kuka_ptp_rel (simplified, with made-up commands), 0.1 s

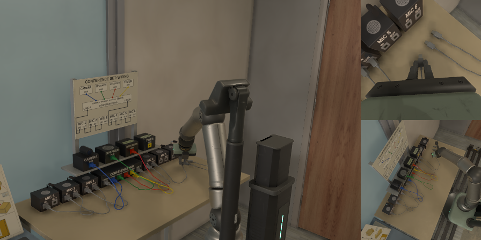R joints 22 17 -11 108 -3 26 11, 520 -317 44, 38 -33 -87, -65 -76 0, 14. Torso joints 213. Base. Camera -650 1101 806, 62 -73 -28, -76 -65 4

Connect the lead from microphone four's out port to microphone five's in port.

PTP_REL {A1 2.80, A2 0.34, A3 3.19, A4 -0.55, A5 2.50, A6 -0.11, A7 -5.94}
GRIP(0.0)
